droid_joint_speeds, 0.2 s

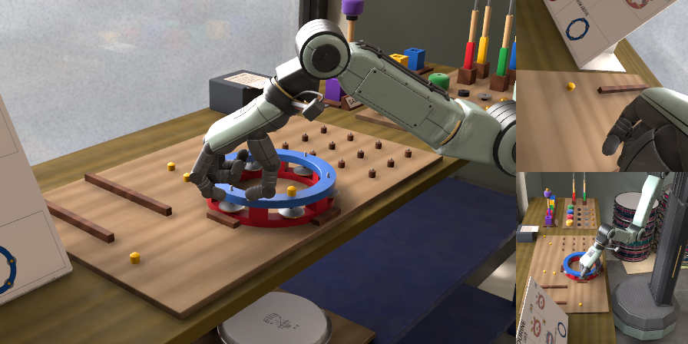R joints -44 18 103 -6 -86 9, 512 413 850, -1 -1 -100, 83 55 -1, 14, tips 22 33 129, 23 80 131, 8 53 89, -14 48 79. Torso joints 595. Camera -97 1175 1320, 55 -74 -40, -80 -60 1

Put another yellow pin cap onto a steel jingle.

[-0.16, 0.48, -0.93, -0.09, 0.42, 0.16, 0.88, 0.000, 0.000, 0.000, 0.000, 0.000, 0.000, 0.000, 0.001, 0.005, 0.000, 0.000, 0.000, 0.000]
